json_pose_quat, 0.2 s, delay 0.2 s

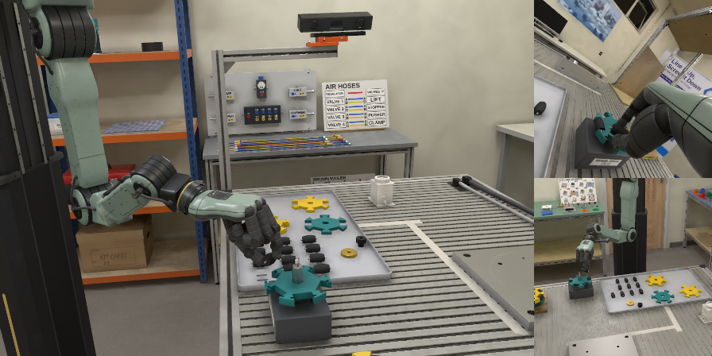R 564 -239 128, 47 -12 -87, 85 -18 49, 6, tips 20 38 148, 21 74 150, 8 54 75, -13 51 68. Base. Camera 687 -980 517, -15 94 -30, 99 14 -4
{"arm": {"position": [0.564, -0.239, 0.128], "rotation": [0.201, 0.754, 0.606, 0.153], "gripper": 0.006, "thumb": [0.020, 0.038, 0.148], "index": [0.021, 0.074, 0.150], "middle": [0.008, 0.054, 0.075], "ring": [-0.013, 0.051, 0.068]}, "base": [0.000, 0.000, 0.000]}

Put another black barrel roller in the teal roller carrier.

{"arm": {"position": [0.567, -0.251, 0.114], "rotation": [0.213, 0.731, 0.626, 0.167], "gripper": 0.000, "thumb": [0.021, 0.049, 0.145], "index": [0.023, 0.064, 0.147], "ring": [-0.013, 0.051, 0.067]}}
